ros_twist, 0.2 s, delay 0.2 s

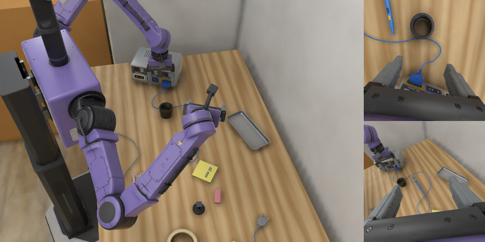R 389 -383 348, 56 63 -54, 74 -67 -1, 94. L 428 8 117, -5 -15 -99, -86 52 -4, 83. Base. Camera -72 -1009 1180, 33 56 -76, 87 -50 1

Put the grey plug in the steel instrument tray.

right_twist: {linear: {x: 0.042, y: -0.197, z: -0.121}, angular: {x: -0.18, y: 0.23, z: -0.23}}
right_gripper: {position: 0.094}
left_twist: {linear: {x: -0.017, y: -0.032, z: 0.073}, angular: {x: -0.33, y: 0.18, z: 0.53}}
left_gripper: {position: 0.092}
cmd_vel: {linear: {x: 0.000, y: 0.000}, angular: {z: 0.00}}
